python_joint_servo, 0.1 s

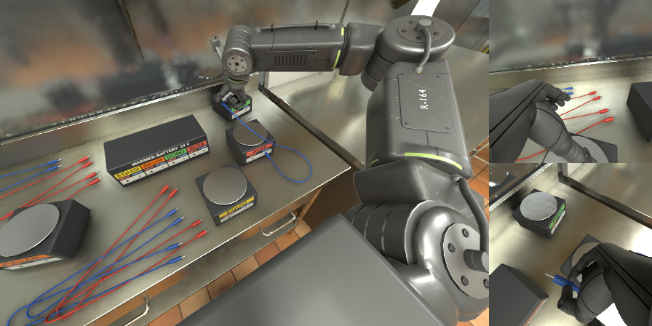R joints 116 52 -113 103 83 -71 143, 580 -227 234, 35 55 -76, 22 -84 -50, 1, tips 15 29 91, 16 48 92, 5 37 54, -8 36 48, -18 35 44. L joints 114 80 -116 103 85 -37 57, 561 360 212, 20 -50 -84, -94 -34 -3, 81, tips 13 10 103, 18 -89 104, 3 -90 105, -11 -90 102, -24 -88 86. Torso joints 790. Base. Head -30 51. Camera 119 -39 554, 54 -32 -78, -51 -86 0
right.servo_j([2.030, 0.907, -1.977, 1.798, 1.456, -1.243, 2.500])
right.gripper.move(0.001)
right.move_thumb(0.015, 0.029, 0.091)
right.move_index(0.016, 0.048, 0.092)
right.move_middle(0.005, 0.037, 0.054)
right.move_ring(-0.008, 0.036, 0.048)
right.move_little(-0.018, 0.035, 0.044)
left.servo_j([1.984, 1.400, -2.031, 1.801, 1.480, -0.652, 0.991])
left.gripper.move(0.081)
left.move_thumb(0.013, 0.010, 0.103)
left.move_index(0.018, -0.089, 0.104)
left.move_middle(0.003, -0.090, 0.105)
left.move_ring(-0.011, -0.090, 0.102)
left.move_little(-0.024, -0.088, 0.086)
torso.move(0.790)
base.move(0.000, 0.000, 0.000)
head.move(-0.530, 0.894)

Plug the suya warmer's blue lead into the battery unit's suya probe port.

right.servo_j([2.028, 0.907, -1.978, 1.794, 1.456, -1.241, 2.496])
right.gripper.move(0.000)
right.move_thumb(0.016, 0.033, 0.089)
right.move_index(0.016, 0.043, 0.090)
right.move_middle(0.005, 0.038, 0.053)
right.move_ring(-0.009, 0.036, 0.048)
left.servo_j([1.983, 1.396, -2.031, 1.800, 1.478, -0.651, 0.995])
base.move(0.001, 0.051, 0.002)
